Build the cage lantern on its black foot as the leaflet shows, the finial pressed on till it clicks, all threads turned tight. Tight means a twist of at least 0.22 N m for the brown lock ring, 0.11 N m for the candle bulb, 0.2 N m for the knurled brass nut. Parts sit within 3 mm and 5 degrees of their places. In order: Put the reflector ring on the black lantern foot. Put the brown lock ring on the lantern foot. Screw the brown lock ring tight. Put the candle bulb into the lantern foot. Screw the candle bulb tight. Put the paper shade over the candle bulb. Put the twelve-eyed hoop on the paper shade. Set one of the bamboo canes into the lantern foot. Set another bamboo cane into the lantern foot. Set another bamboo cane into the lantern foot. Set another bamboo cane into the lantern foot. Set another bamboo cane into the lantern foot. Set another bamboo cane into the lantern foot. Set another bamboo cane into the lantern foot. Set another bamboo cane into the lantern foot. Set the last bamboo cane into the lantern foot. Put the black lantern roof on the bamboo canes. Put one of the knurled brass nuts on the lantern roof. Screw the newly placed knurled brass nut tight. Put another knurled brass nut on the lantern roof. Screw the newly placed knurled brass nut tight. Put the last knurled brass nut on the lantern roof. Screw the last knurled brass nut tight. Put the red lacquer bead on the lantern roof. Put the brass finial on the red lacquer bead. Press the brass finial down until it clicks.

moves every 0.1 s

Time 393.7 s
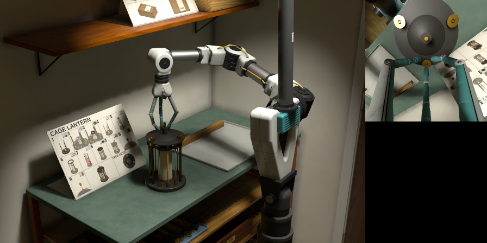C522 R479716760500600500403500525031t500479699i519511699m481511700e556652803

R500499499500449500500
R500499498500471500500
R500499498
hold
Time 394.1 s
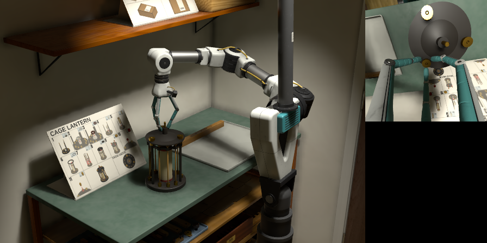C522 R479716760500600500402500480031t500479699i519511699m481511700e556654803

hold
hold
R500499499501504500500t500504500i496498500m505497500
R500499499501509500500e501496500
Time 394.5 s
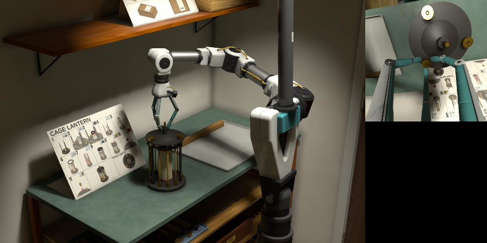C522 R479716760500600500402500481025t500481699i517510699m484510700e556654803

R500499498500519500500t500504500i496498500m505497500
R500498498500530500500t500504501i499500500m501499500
R501499498500546500500t500504501
R501499499500561500500t500501500i498499500m503497499
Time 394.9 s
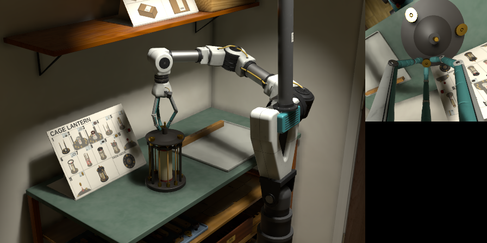C522 R479716760500600500402500518022t500484700i516509700m485509700e556653803

R500499498500572500500t500506497i490494497m510494496e503491499
R500499498500577500500t500510495i484491494m515491494
R500499499500578500500i484494495
R500498499500578500500i485496495m513491495
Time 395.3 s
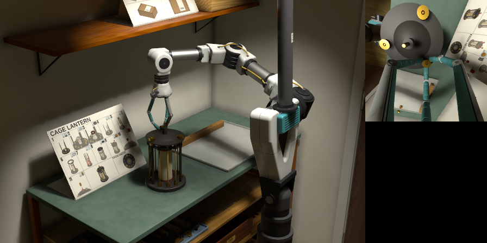C522 R479716760500600500449501586018t500485699i515506699m487508699e557650802

R500498499501578500500
R500498499501578500500t500510497i484496495e504488498
R501498499500578500500t500512496i482495494m515490494
R501498499500578500500t500510497i484496495m513491495
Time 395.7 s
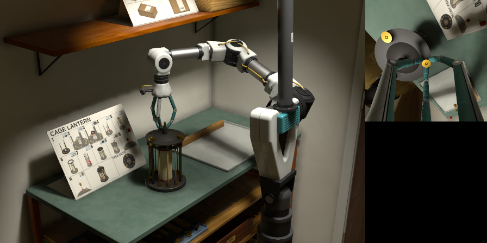C522 R479716760500600500534500594018t500485699i515506699m487508699e558646801

R501498499500579500500t500512496i482496494m515490494e505486497
R501498499500579500500t500513496i480494493m517489493
R501498499500579500500t500514495i479494492m518489492
R502498499500578500500
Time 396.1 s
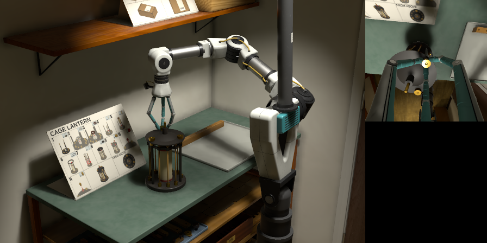C522 R479716760500600500590500543018t500485699i515506699m486507699e559641800

R502498499500578500500
R502498498500578500500e502485493
R501498498500579500500i480495493
R502498498500579500500
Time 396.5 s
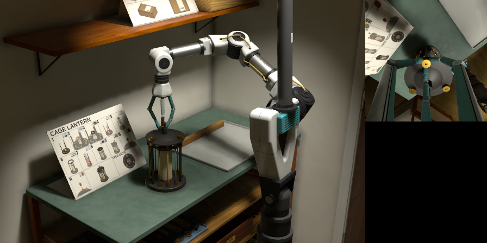C522 R479716760499600500585500447018t500485698i514507699m486507699e560637798

R501498498500578499500
R501498498500578499500e502482489
R501498497500578500500
R501498497500578500500
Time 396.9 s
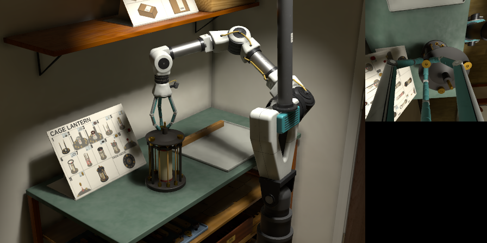C522 R479716760500600500524500403018t500485698i513508699m485507699e561631795

R501498498500578500500t500509498i487496496m515492495
R500498498500578500500
R500498498500579500500t500512497i485495495m518491494
R500498498500575500500t500510497i486495495m516491494e501481483
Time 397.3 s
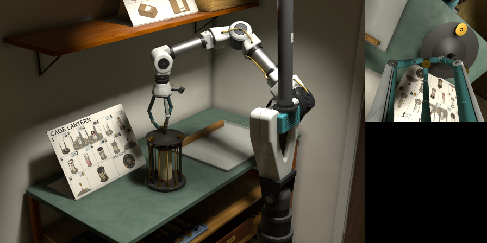C522 R479716760500600500440500420018t500485699i514508699m485508700e562625790

R500498498500554500500
R500498498500530500500t500509497i486496496m515492495
hold
hold
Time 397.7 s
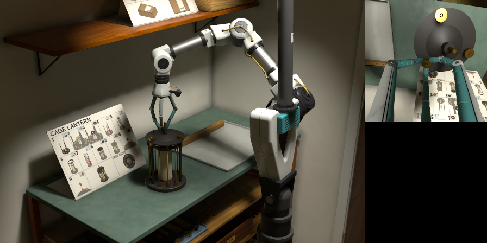C522 R479716760500600500410500456018t500485699i514508699m485508700e562621787

Ri486496495
hold
R500498499500496500500t500504499i493498498m508496498
R500498498500490500500t500501500i500500501m501500500
R500498498500475500500t500499500i501501500m499500500
